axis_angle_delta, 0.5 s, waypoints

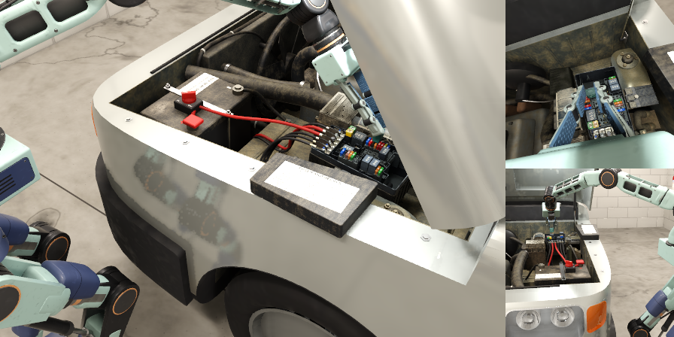R 584 -582 122, -1 -69 -72, -100 1 0, 21. Camera -238 -823 738, 61 41 -68, 57 -82 2

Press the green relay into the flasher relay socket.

position: 0.0 -0.3 -1.5; rotation: -0.72 -0.69 0.07 0.8; gripper: 1.2
